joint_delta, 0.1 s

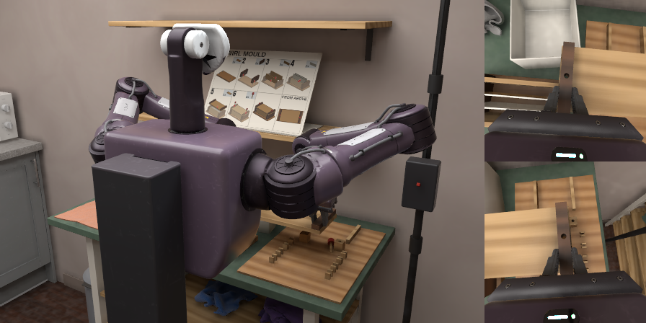R joints 111 37 -117 117 -66 -18 -11, 515 -138 1007, 46 -2 -89, -4 -100 0, 24. L joints 113 35 -120 115 -60 -17 -15, 526 122 1009, 47 -2 -88, -3 -100 0, 24. Torso joints 776. Base. Camera -696 -537 1588, 84 46 -30, 48 -88 0

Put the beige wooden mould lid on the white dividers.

R495455515518476493566477 L521556478550504490486476 B500500500
